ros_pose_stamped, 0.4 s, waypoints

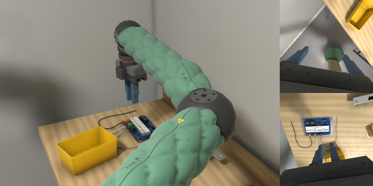R 925 106 148, -1 0 -100, -40 -92 1, 21. L 547 337 291, 0 0 -100, 0 -100 0, 110. Camera -8 -557 689, 75 51 -42, 54 -84 -5
right_pose: {position: {x: 0.9245, y: 0.1055, z: 0.1483}, orientation: {x: 0.979, y: -0.205, z: -0.006, w: 0.002}}
right_gripper: {position: 0.0206}
left_pose: {position: {x: 0.5470, y: 0.3366, z: 0.2909}, orientation: {x: 1.000, y: -0.001, z: -0.001, w: 0.000}}
left_gripper: {position: 0.1100}

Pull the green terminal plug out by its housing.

right_pose: {position: {x: 0.9636, y: 0.1470, z: 0.0928}, orientation: {x: 0.961, y: -0.277, z: -0.001, w: 0.001}}
left_pose: {position: {x: 0.5470, y: 0.3360, z: 0.2916}, orientation: {x: 1.000, y: -0.001, z: 0.000, w: 0.000}}
